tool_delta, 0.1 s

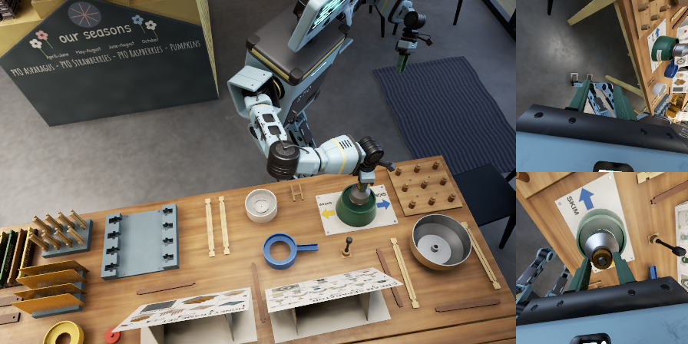R 285 1280 787, 0 100 -2, -1 -2 -100, 41. L 537 1252 1366, -22 83 -52, -57 -54 -62, 42. Base. Camera 1469, -7 83 56, 100 8 0

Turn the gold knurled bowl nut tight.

R500500500501500500486 B500500500
